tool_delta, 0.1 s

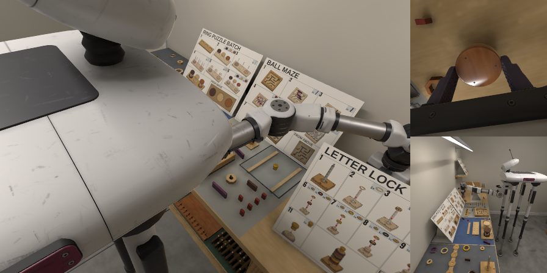R 576 641 496, 0 100 0, 55 0 -83, 69. Base. Camera 696, 3 66 75, 100 -4 0

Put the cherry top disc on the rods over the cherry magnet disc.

R491481455500500498489 B500500500
